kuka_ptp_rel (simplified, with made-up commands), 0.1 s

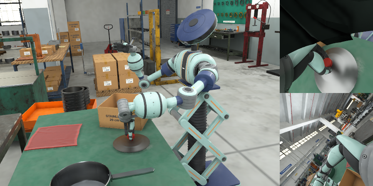R joints 49 28 -3 121 -105 56 -97, 506 -118 438, -2 99 12, 98 -1 19, 96, tips 15 -12 123, 21 106 124, 4 106 125, -13 107 122. L joints 79 48 -70 48 113 -102 -103, 577 405 46, 0 -1 -100, 27 96 -1, 33, tips 15 -22 124, 21 -70 125, 4 -70 125, -12 -64 122. Torso joints 335. Camera 752 1461 621, -20 -93 -31, -97 23 -5

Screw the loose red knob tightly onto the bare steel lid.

L: PTP_REL {A1 0.36, A2 -0.83, A3 -0.31, A4 -1.12, A5 -0.84, A6 -0.95, A7 -1.81}
L: GRIP(34.4)
L: SET_middle({middle_x 0.2, middle_y -1.1, middle_z -1.3})
